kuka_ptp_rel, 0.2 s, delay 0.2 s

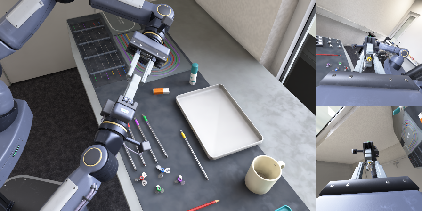R joints 21 101 88 85 -27 21 -143, 529 198 278, 10 97 21, -40 23 -89, 35. L joints 42 48 40 65 27 93 -80, 532 219 283, -10 -97 -20, -91 1 42, 28. Torso joints 523. Camera 690 -293 777, -12 65 -75, 98 20 1

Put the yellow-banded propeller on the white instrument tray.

R: GRIP(29.2)
L: GRIP(7.8)
